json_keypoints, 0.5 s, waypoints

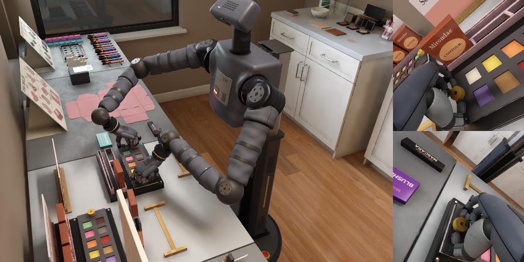R 469 -207 40, 0 0 -100, -100 8 0, 18, tips 17 24 107, 17 70 108, 6 44 74, -10 40 66, -22 40 59. L 471 50 40, 0 0 -100, -100 1 0, 18, tips 17 -23 107, 17 -70 108, 6 -43 74, -10 -40 66, -21 -39 59. Base. Camera 726 1104 1019, -34 -75 -56, -91 41 1
{"right": {"points": [469.4, -206.7, 160.2, 487.8, -208.7, 40.2, 450.1, -205.7, 40.3], "thumb": [17.0, 23.8, 106.8], "index": [17.1, 69.7, 107.9], "middle": [6.5, 43.6, 73.7], "ring": [-10.2, 40.1, 65.7], "little": [-21.7, 39.8, 58.6]}, "left": {"points": [470.0, 50.0, 160.2, 451.5, 50.2, 40.1, 489.6, 49.7, 40.3], "thumb": [17.3, -23.3, 106.6], "index": [17.0, -69.7, 107.5], "middle": [6.4, -43.3, 74.3], "ring": [-10.0, -40.3, 65.7], "little": [-21.2, -39.2, 59.2]}, "base": [0.0, 0.0, 0.000]}

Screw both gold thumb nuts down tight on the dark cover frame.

{"right": {"points": [469.0, -206.9, 159.7, 481.8, -208.5, 39.6, 455.8, -205.9, 39.7], "thumb": [17.0, 33.8, 106.8], "index": [17.1, 64.5, 107.9], "middle": [6.5, 43.7, 73.4], "ring": [-10.2, 40.1, 65.0], "little": [-20.8, 38.7, 59.7]}, "left": {"points": [470.9, 48.4, 159.9, 456.8, 49.8, 40.0, 484.0, 48.8, 39.8], "thumb": [17.2, -29.3, 106.6], "index": [17.5, -64.2, 107.5], "middle": [6.4, -43.3, 74.6], "ring": [-10.1, -39.9, 65.4], "little": [-21.6, -39.2, 58.6]}}
